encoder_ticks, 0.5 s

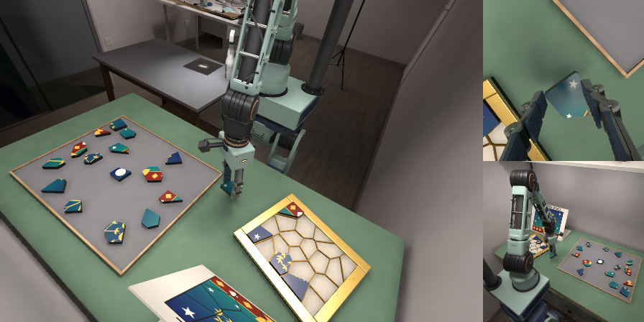R joints -20 30 -4 129 6 21 40, 382 104 80, 0 0 -100, -50 -87 0, 53. Torso joints 405. Base. Camera 754 327 628, -62 -33 -71, -56 82 11
1816,2389,1997,3519,2119,2284,2508,53,405,0,0,2048

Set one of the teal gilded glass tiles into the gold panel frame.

1533,2444,1908,3427,2236,2337,2911,47,405,0,0,2048
